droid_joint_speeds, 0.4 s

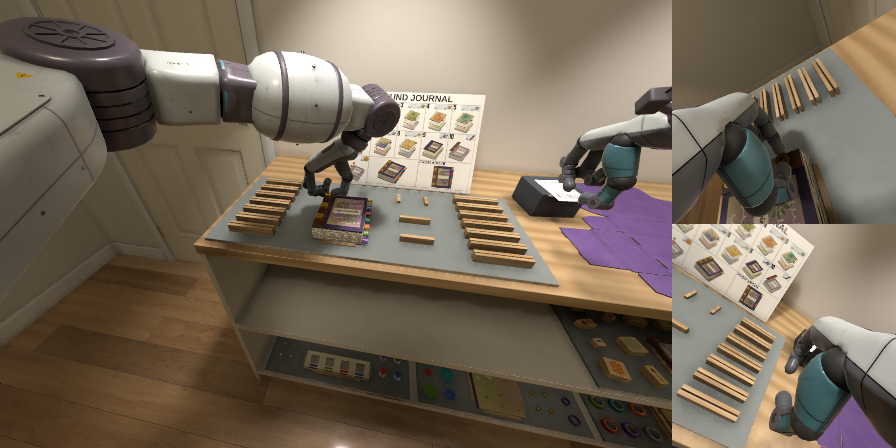R joints 150 70 -102 114 -105 70 -133, 741 -352 172, 0 0 -100, 100 -1 0, 16, tips 24 33 133, 26 84 136, 9 54 93. L joints 141 23 -110 80 90 -109 151, 836 146 58, 1 -5 -100, 15 -99 5, 5, tips 24 -39 132, 27 -74 135, 9 -55 90. Torso joints 274. Base. Camera 265 16 416, 78 15 -61, 18 -98 0

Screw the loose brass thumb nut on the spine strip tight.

[0.02, 0.00, 0.01, 0.00, 0.01, 0.02, 0.00, 0.87, 0.000, 0.000, 0.000, 0.000, 0.000, 0.000, 0.000, 0.000, 0.000, 0.14, 0.19, -0.09, 0.42, -0.41, 0.41, -0.86, 1.00, -0.002, -0.006, 0.000, 0.001, 0.006, 0.000, 0.000, 0.000, -0.011, -0.009, 0.000, 0.000, 0.000]
